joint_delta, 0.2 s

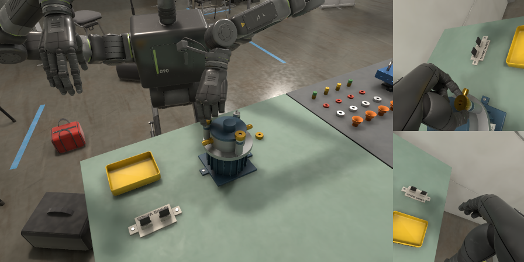R joints 135 58 -76 111 -86 102 -127, 435 -250 1130, 0 0 -100, 100 0 0, 96, tips 15 -12 123, 21 106 124, 4 106 125, -13 107 122, -28 104 102. L joints -39 146 68 115 90 -56 58, 480 53 980, 0 0 -100, -90 44 0, 12, tips 13 -28 124, 16 -66 125, 6 -44 67, -10 -40 59, -21 -40 54. Torso joints 174. Base. Camera 1037 -51 1417, -76 10 -65, 17 98 -5

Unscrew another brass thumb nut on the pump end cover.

R498501499501499499500500t500500500 L485508525505469455569488t503490497i501507498m500500497r500499498l500499498 B500500500
